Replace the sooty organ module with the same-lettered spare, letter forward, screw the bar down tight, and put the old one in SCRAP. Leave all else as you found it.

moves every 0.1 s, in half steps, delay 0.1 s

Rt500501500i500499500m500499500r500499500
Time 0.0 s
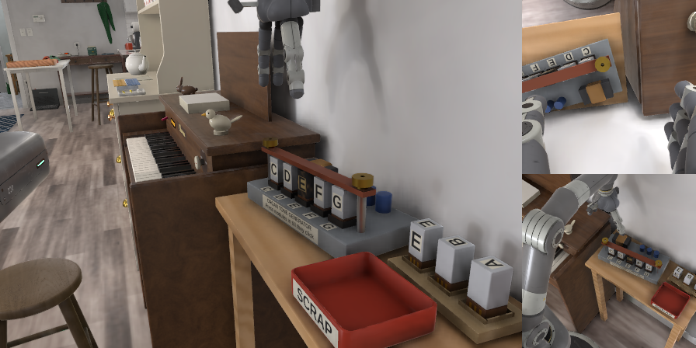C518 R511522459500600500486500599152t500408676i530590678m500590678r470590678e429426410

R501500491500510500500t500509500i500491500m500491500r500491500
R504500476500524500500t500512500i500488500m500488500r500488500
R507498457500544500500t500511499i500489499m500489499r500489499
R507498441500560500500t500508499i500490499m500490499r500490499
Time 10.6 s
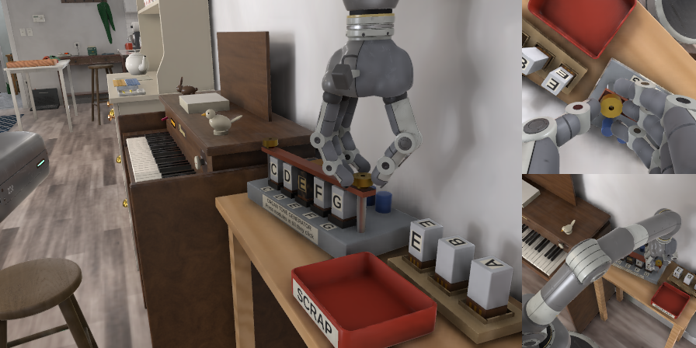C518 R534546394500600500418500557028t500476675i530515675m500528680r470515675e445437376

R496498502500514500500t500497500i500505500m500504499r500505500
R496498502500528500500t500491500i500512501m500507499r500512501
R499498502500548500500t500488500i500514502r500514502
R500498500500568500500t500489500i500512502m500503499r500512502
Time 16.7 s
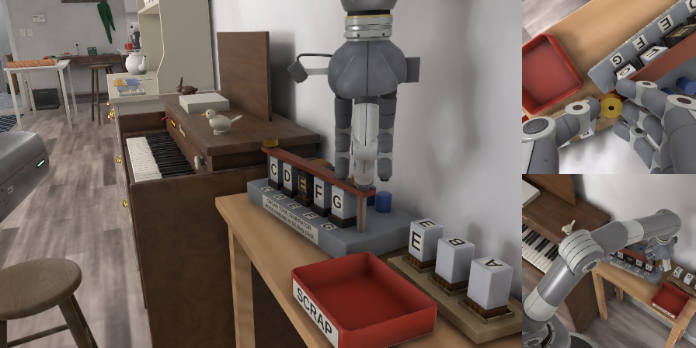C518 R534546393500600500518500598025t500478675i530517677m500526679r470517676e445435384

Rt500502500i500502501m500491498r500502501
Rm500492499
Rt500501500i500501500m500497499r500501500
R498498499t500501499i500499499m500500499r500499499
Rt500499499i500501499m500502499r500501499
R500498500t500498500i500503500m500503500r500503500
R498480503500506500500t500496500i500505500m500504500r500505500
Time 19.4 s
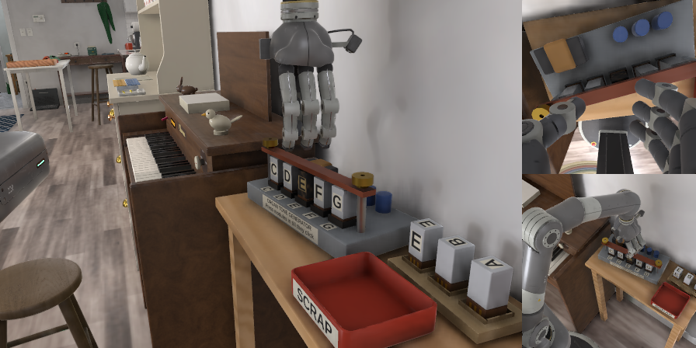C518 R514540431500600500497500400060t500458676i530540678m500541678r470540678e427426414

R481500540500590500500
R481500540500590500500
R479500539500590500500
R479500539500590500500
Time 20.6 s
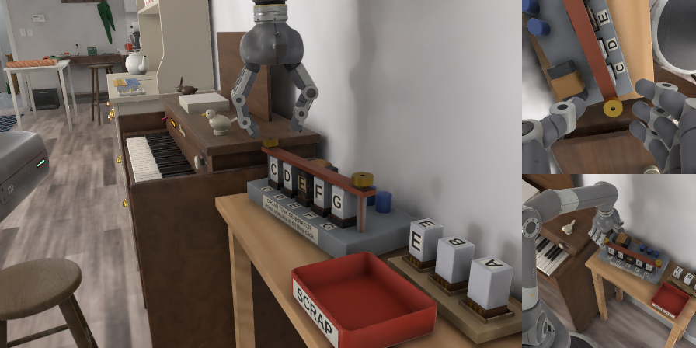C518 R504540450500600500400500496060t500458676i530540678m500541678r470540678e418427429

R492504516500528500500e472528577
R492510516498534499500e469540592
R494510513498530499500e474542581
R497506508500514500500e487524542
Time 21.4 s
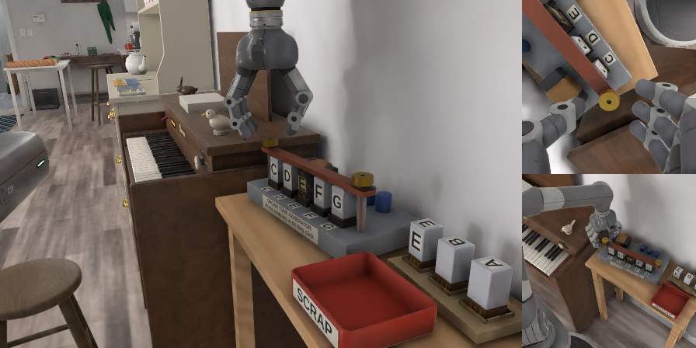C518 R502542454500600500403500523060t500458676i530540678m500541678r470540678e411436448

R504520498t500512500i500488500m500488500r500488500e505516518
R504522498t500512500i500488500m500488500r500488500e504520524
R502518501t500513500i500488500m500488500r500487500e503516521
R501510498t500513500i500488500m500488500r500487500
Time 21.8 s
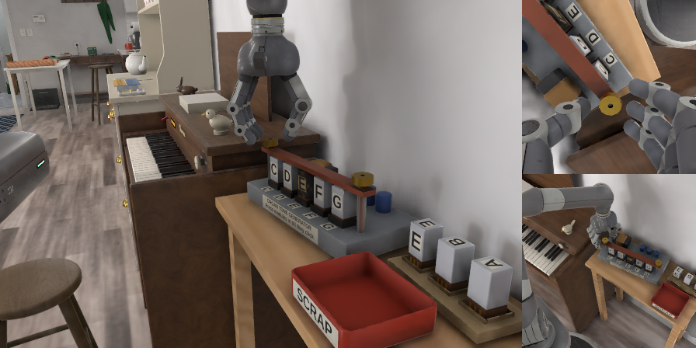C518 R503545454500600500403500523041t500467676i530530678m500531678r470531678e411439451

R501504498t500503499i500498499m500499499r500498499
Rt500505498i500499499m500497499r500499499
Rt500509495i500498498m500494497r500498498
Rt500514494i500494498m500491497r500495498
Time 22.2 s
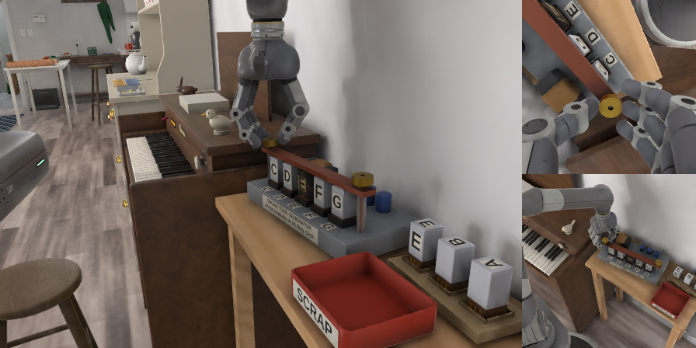C518 R503547454500600500403500523028t500475675i530523677m500527678r470523678e412440453

Rt500512495
R500500500500494500500t500512496i500494499m500488498r500495499
R499500502500484500500m500488497e496506507
R499498502500466500500m500487497e496506507
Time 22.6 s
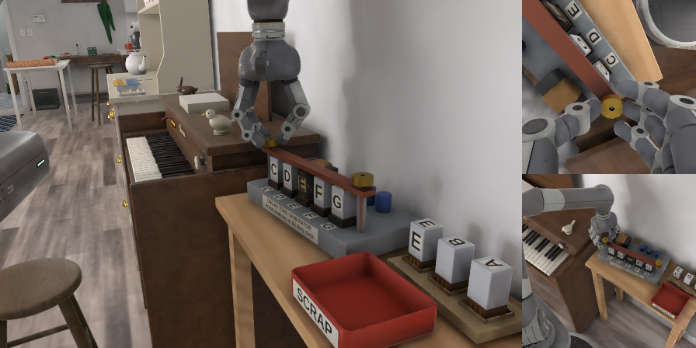C518 R503547454500600500402500520025t500479674i530517676m500527678r470517676e412440453

R499500502500454500500t500512497i500498500m500486497r500497500
R500500500500460500500t500512496
R500500500500472500500t500513496
Rt500513495i500498499m500485496r500498499
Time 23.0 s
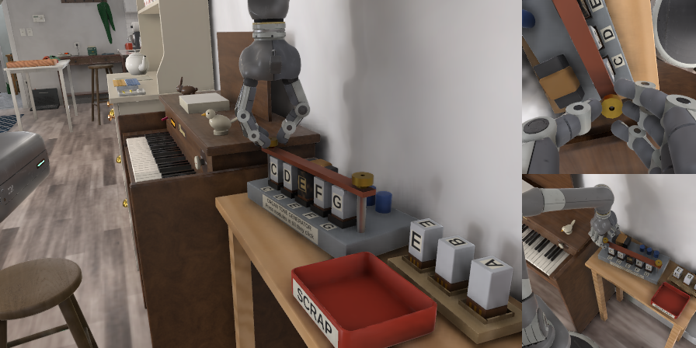C518 R503547454500600500400500491024t500479674i530514676m500527679r470514676e413439451

R498500499500496500500i500498500m500484496
hold
Rr500499500
R498502499501496498500t500513496
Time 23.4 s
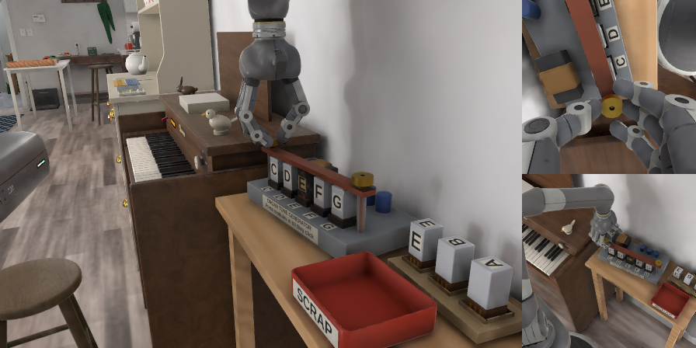C518 R503547454500600500401500487024t500479674i530513675m500527679r470513675e413439451

R497502501501472498500
R499500502500444500500t500511496m500485496r500501501
R499502502500418500500i500501500
R496502502500402500500m500485496
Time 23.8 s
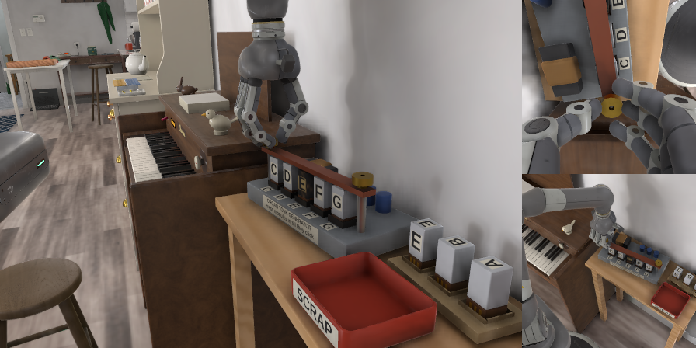C518 R503547454500600500409500458024t500479675i530512676m500526679r470513675e414435446

R496502502500396500500t500511496
R497502501500396500500
R497502501500396500500
R496502500500394500500
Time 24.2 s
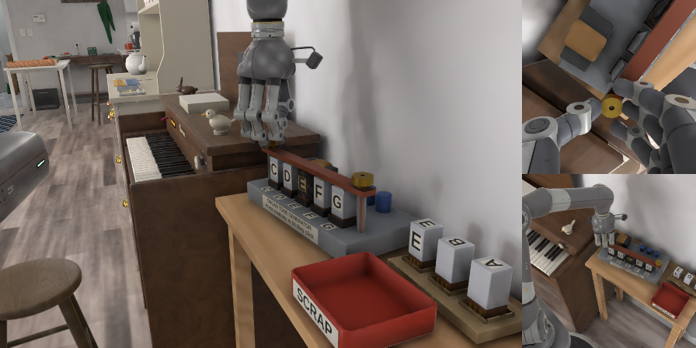C518 R503546455500600500465500406024t500479675i530513676m500526679r470513676e417431438

R497502498500394500500
R497502498500396500500
R497502498500396500500
R498502496500396500500
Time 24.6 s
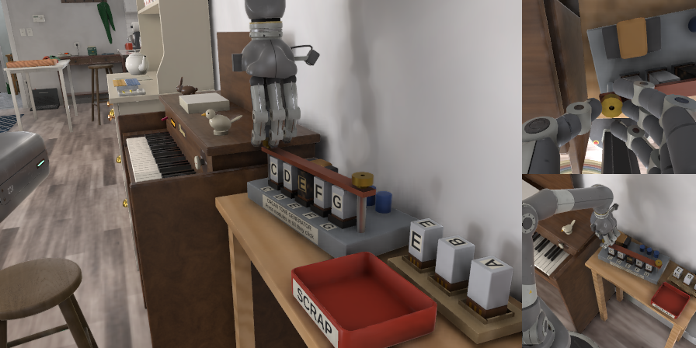C518 R502546455500600500544499410024t500479675i530513676m500526679r470513676e419429430

R498502496502396501500
R498502496502396501500
R499502497500396500500
R500502496500396500500
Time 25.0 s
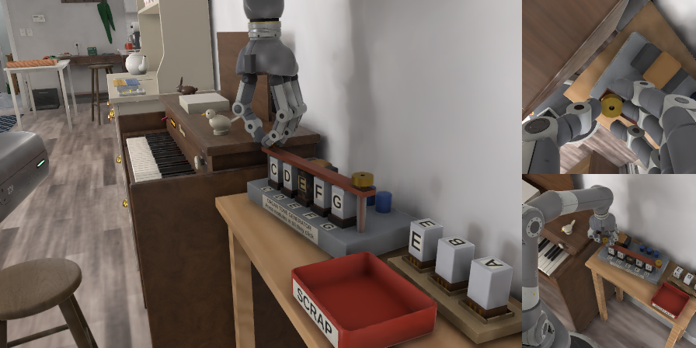C518 R501546454500600500595500469024t500479675i530513676m500526679r470513676e422427424

R500502496500396500500
R502502497500396500500
R502502497499394502500
R502502497499396502500e510500488
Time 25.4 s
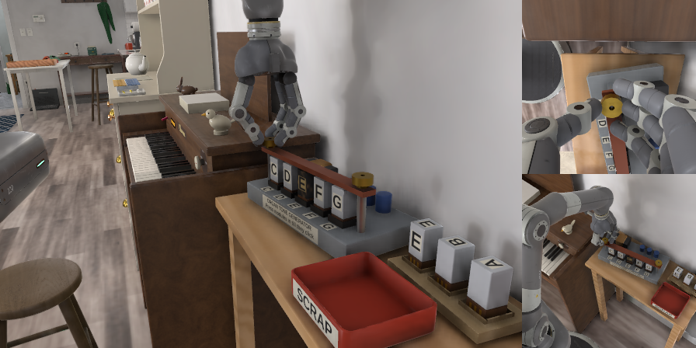C518 R501546454500600500588500547024t500479675i530513676m500526679r470513676e424426419

R504502498500396500500
R503502499500396500500
R503502499500396500500
R503502499500396500500
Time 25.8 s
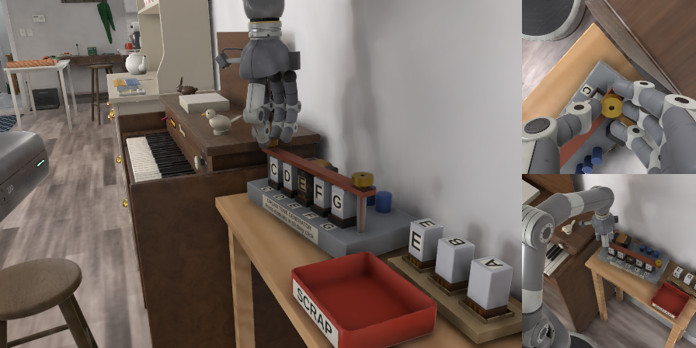C518 R502546453500600500528500596024t500479675i530513676m500526679r470513676e426426415

R504502500500396500500
R503502502499396502500
R503502502499396502500
R502502501500396500500
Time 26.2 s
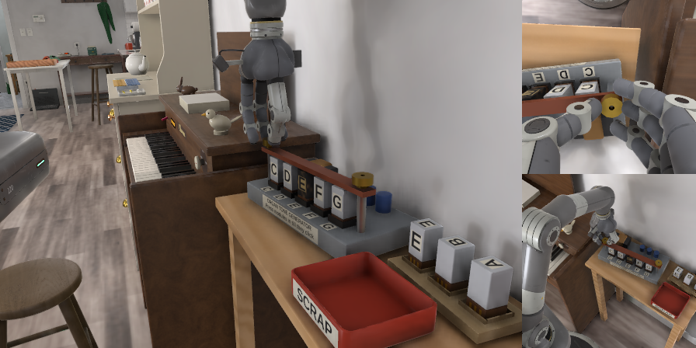C518 R503546453500600500450500587024t500479675i530513676m500526679r470513676e429427411

R501502503500394500500
R501502503500398500500
R501502503500412500500e507502490
R499502502500430500500
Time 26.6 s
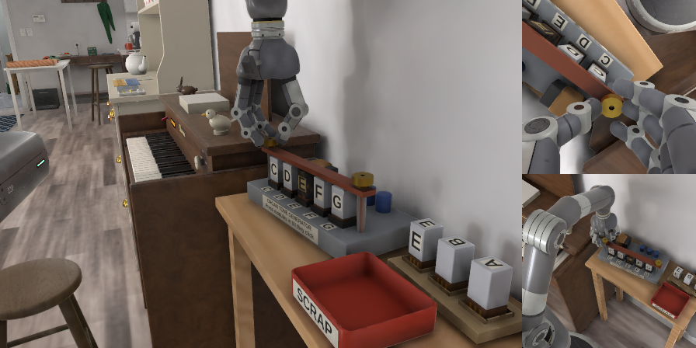C518 R503546454500600500404500526024t500479675i530513676m500526679r470513676e431427408

R499502502500460500500t500510497
hold
hold
R500500500t500508498m500488497
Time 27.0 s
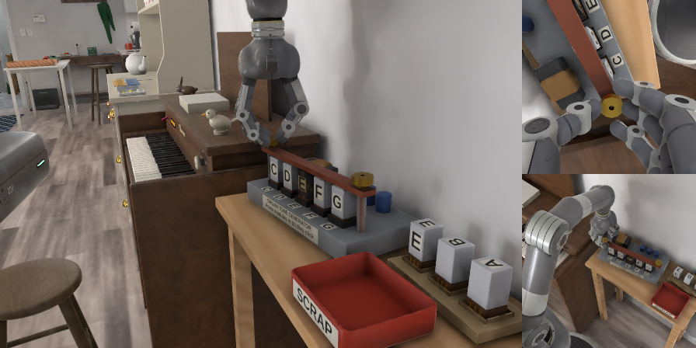C518 R503546454500600500400500501024t500479675i530513676m500526679r470513676e432427407

Rt500503499m500496499
R497500501t500499500i500501500m500501500r500501500
R496500500500502500500t500498500i500502500m500502500r500502500
R496500500500514500500t500497500i500504500m500503500r500504500
R494498501500530500500t500496499i500505500m500505499r500505500
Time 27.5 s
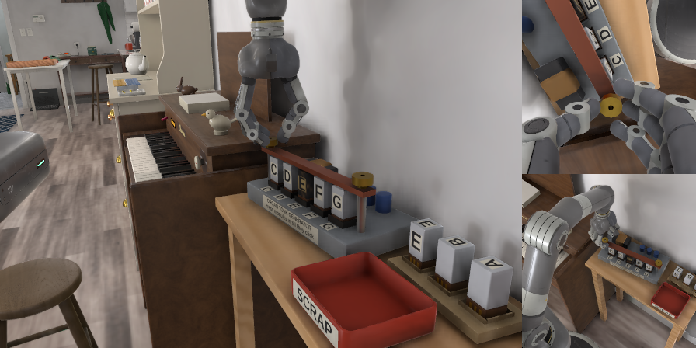C518 R503546454501600500400501503028t500476676i530514676m500528679r470514676e431427407

R497498501500552500500t500488499i500515501m500510499r500516501
R498498499502574501500t500487499i500515502m500506499r500515502
R500498500502588501500t500491500i500513502m500502500r500513502
R500500500499598502500t500497500
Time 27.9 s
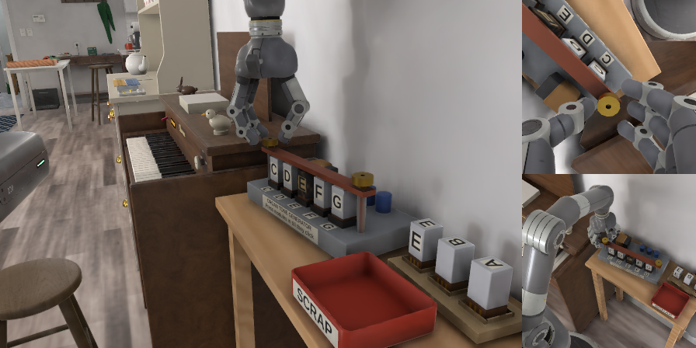C518 R502546454500600500412500547047t500465675i530528677m500535678r470528677e429426409

R500500500499602502500t500500501m500498500
R500500500500602500500t500501501
R501498498498602499500r500501500
R500500500500602500500i500501500
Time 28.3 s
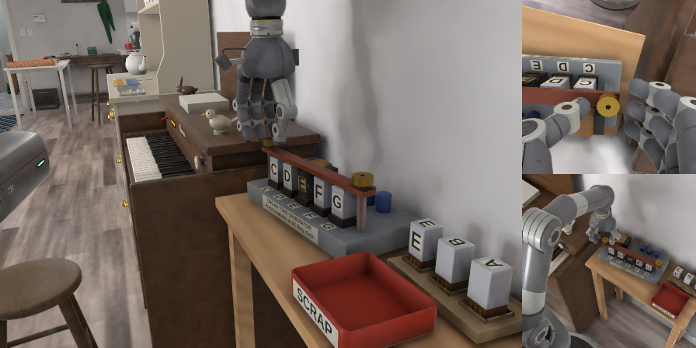C518 R502546454500600500471500596047t500464676i530532678m500534678r470532678e428426413

R502500501500602500500
R500500500500602500500e486500525
R500500500500602500500
R499500502500602500500
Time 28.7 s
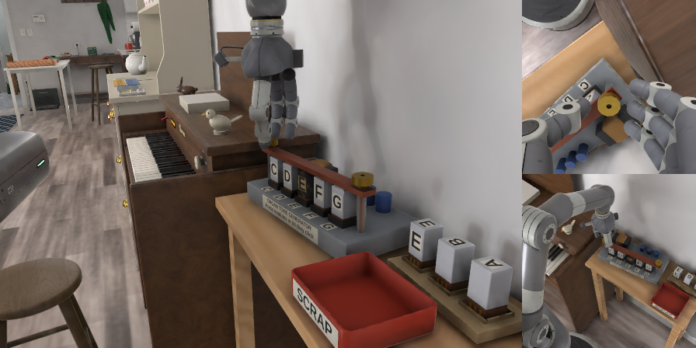C518 R502546454500600500547500588046t500464676i530533678m500534678r470533678e425426418

R501500498500602500500
R501500498500602500500
R500500500500602500500
R500500500498602499500
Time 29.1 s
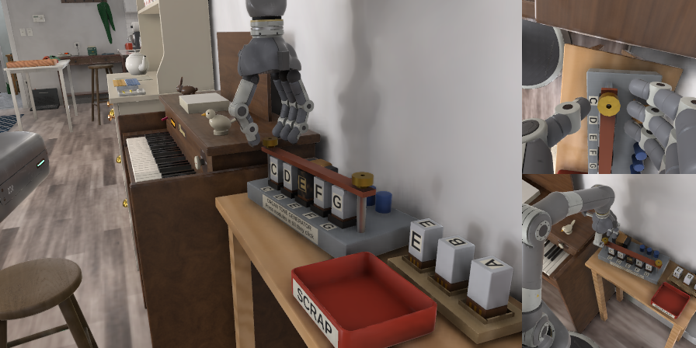C518 R502546454500600500596500528046t500464676i530533678m500534678r470533678e423427422

R500500500498602499500
R500500500500604500500
R500500500500606500500
R501498498500608500500
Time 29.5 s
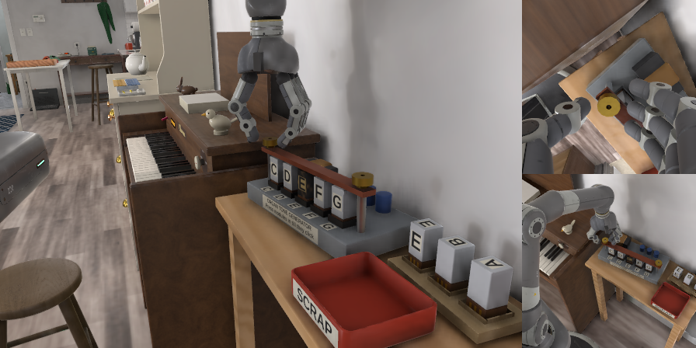C518 R502546454500600500587500451046t500464676i530533678m500534678r470533678e421428427

R498500499500608500500e483506530
R498500499500608500500
R500500500500606500500
R500500500498606499500
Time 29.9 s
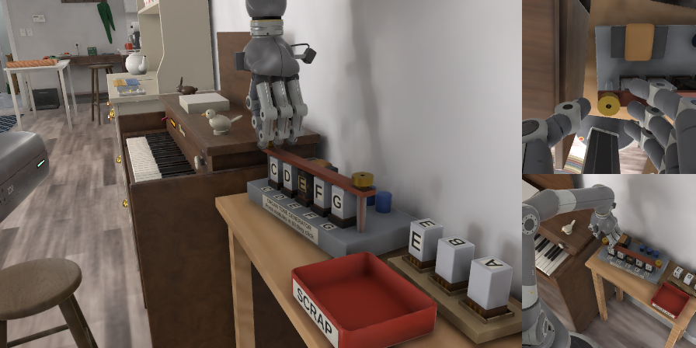C518 R502545454500600500522500403046t500464676i530533678m500534678r470533678e418429433

R500500500498606499500
R499500502500608500500
R500500500500608500500
R500500500500606500500
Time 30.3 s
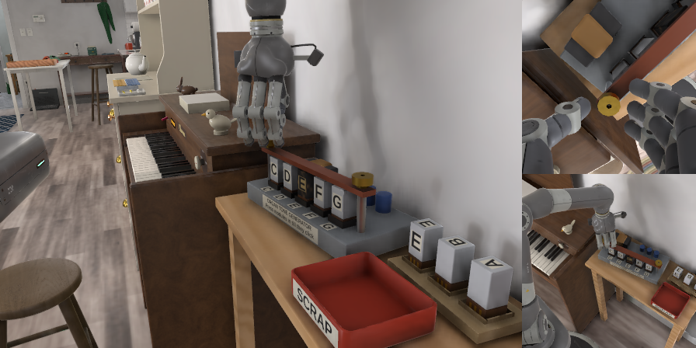C518 R502546454500600500443500418046t500464676i530533678m500534678r470533678e415432440

R498500499500606500500
R498502499500606500500
R500504500498602499500e482532553
R500504500498586499500e481546566
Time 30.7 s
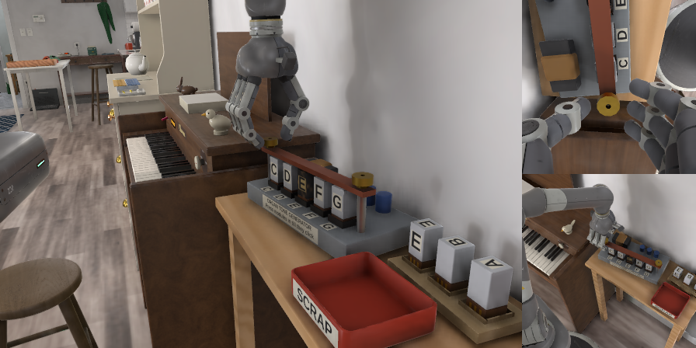C518 R502546454500600500401500485046t500464676i530533678m500534678r470533678e411437450

R500502500500562500500e482550565
R500502500500530500500
R500502500500508500500
R501500498
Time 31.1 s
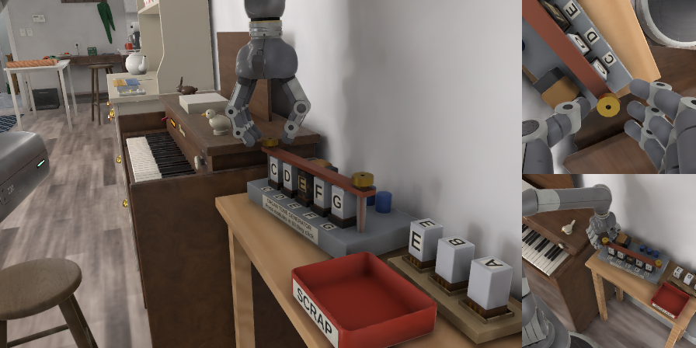C518 R502546454500600500403500524046t500464676i530533678m500534678r470533678e409444459

hold
Rt500507500i500494500m500493500r500493500
R504502498t500513500i500489500m500488500r500488500e503510509
R507504497i500489500m500488500r500488500e504514512
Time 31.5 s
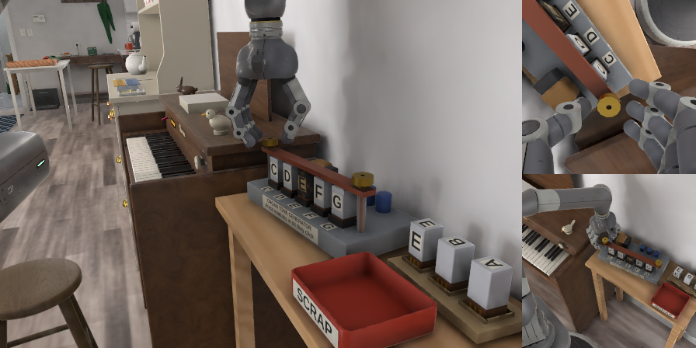C518 R502546454500600500403500523036t500469676i530529678m500528678r470528678e409445460

Rt500511500i500489500m500489500r500494500e503508507
Rt500500499i500502500m500499499r500502500
Rt500503497i500502499m500497498r500501499
R501502498500492500500t500507496i500501499m500495497r500499499e501504503
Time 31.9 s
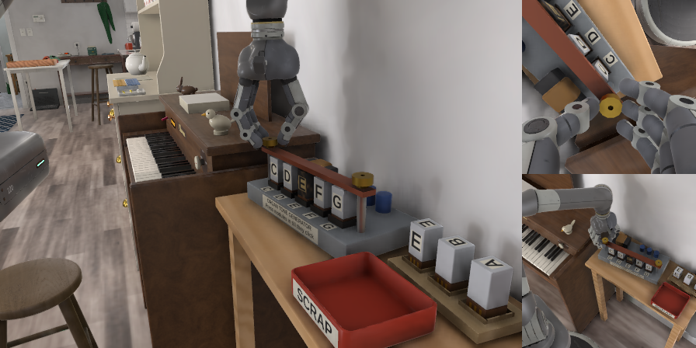C518 R503547454500600500403500523028t500475676i530523678m500527679r470524678e409446460

R501500498500474500500m500494498r500497499e501498498
R500498500500450500500t500509497i500496499m500491498r500495499
R500498500500424500500t500507498r500497499
R499500502500406500500t500508498r500497499e515458448
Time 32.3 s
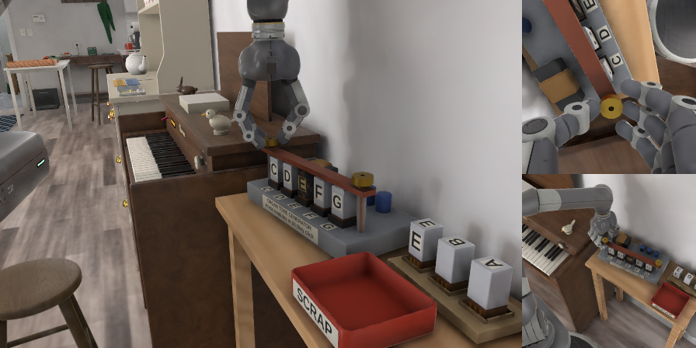C518 R503547454500600500400500495026t500477675i530521677m500526678r470520677e410445459

R499500502500398500500
R499498502500396500500i500499500m500490498r500498500
R497498501500396500500
R497500501501396498500t500508497i500498500m500489497
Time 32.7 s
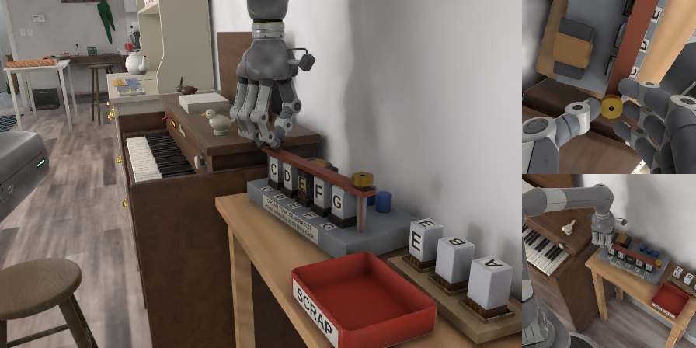C518 R503547455500600499441499420026t500477675i530519676m500526679r470518676e414435446

R498500499501396498500
R498500499500396500500
R498500499500396500500
R498498499502396501500
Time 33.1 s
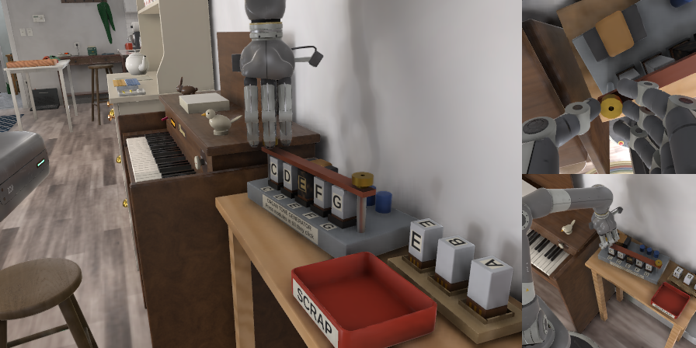C518 R502547455500600500517500401025t500477675i530518676m500526678r470517676e417430437

R498500499502396501500
R498500499500396500500
R497498498500394500500
R499500497500394500500
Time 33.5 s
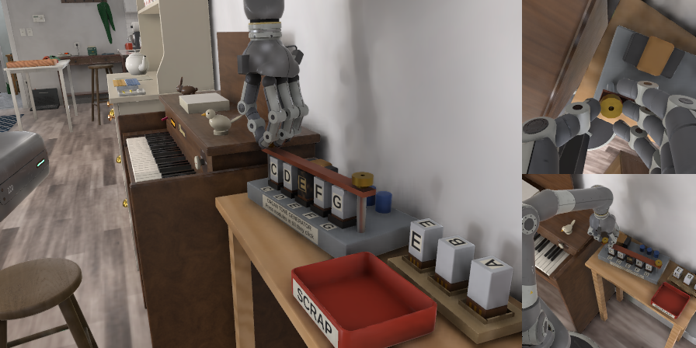C518 R502547454500600500583500444025t500477675i530518676m500526678r470517676e420428429

R499500497500396500500
R499498497500396500500
R499500497499396502500
R499500497499396502500e509498482
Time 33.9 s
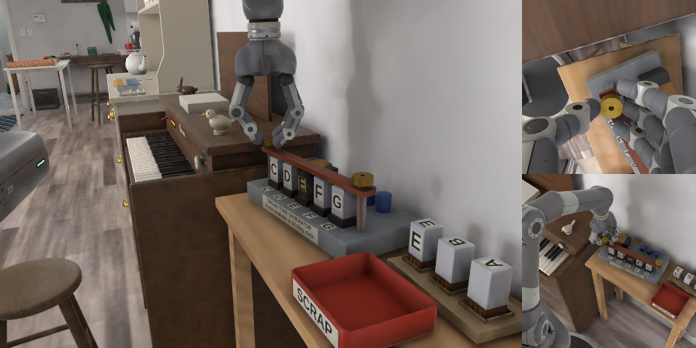C518 R501547454501600500598500521025t500478675i530518676m500526678r470517676e422427423

R501498498502396501500
R501500498502396501500
R501500498500394500500
R501498498500396500500
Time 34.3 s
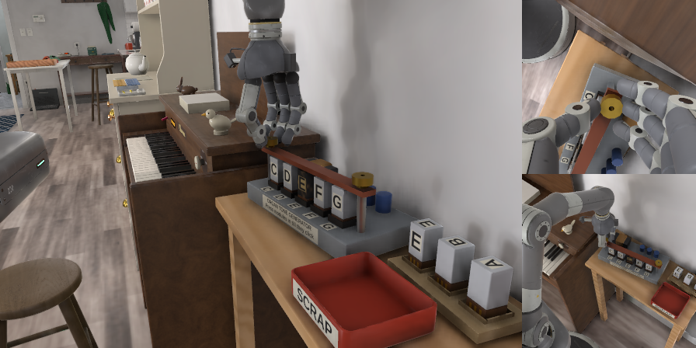C518 R502547453500600500552500585025t500478675i530518676m500526678r470517676e424426419

R503498499500396500500
R503500499500394500500
R502500501500394500500e509502489
R502498501500396500500
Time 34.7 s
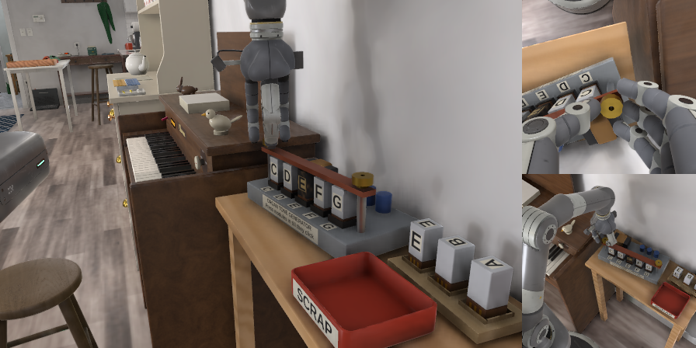C518 R502546453500600501475499597025t500478675i530518676m500526678r470517676e427426415

R502498501498396499500
R502500501498396499500
R502500501500394500500
R502498501500400500500
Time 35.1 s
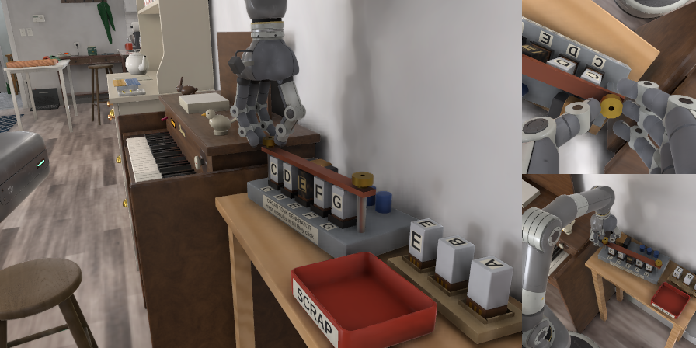C518 R503546454500600500418500557025t500478675i530518676m500526678r470517676e428427412

R500498500500414500500
R499498502500436500500
R500496500500466500500
R500492500t500508498m500488497r500499500
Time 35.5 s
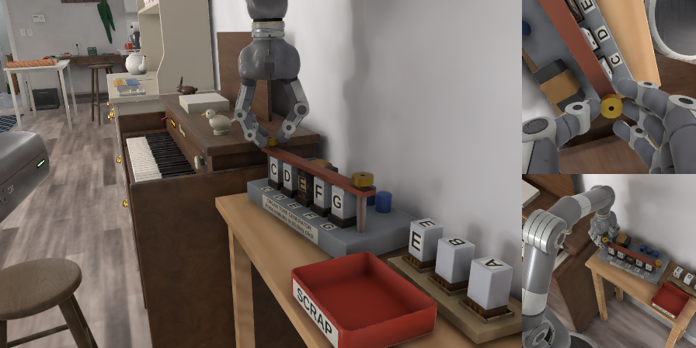C518 R503546454500600500400500502026t500478675i530518676m500526678r470517676e431427408

hold
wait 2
Ri500499500r500499500
R498492499t500504499m500495499
R498494499t500499500i500501500m500501500r500501500
